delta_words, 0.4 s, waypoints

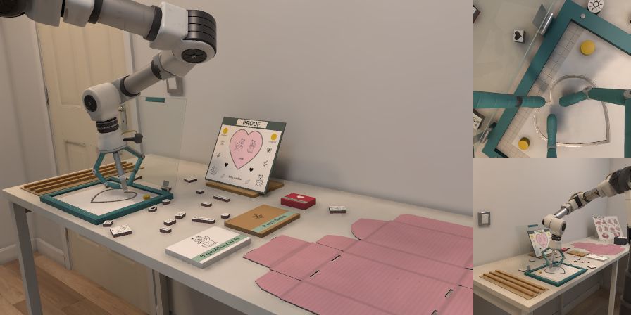R -344 391 1217, 11 99 13, -64 17 -75, 24, tips 0 -18 167, 16 9 167, -16 9 168. Base. Camera 394, -1 23 97, 100 4 0

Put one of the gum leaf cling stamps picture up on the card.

R left 3 up 22 near 2 tipaway 0 close 1t500501500i500500500m500499500 B500500500
